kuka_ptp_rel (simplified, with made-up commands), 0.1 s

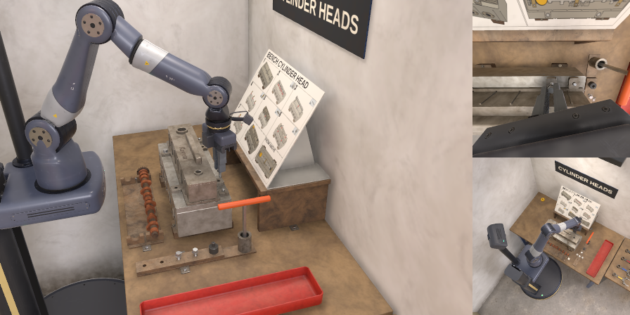R joints 23 38 78 0 64 -40, 509 -193 158, 0 1 -100, 28 -96 -1, 11. Torso joints 545. Base. Camera 261 -1239 793, 24 84 -49, 96 -28 -1

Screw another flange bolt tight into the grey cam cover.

PTP_REL {A1 0.07, A2 0.08, A3 0.80, A4 0.00, A5 -0.88, A6 -0.07}
GRIP(0.4)
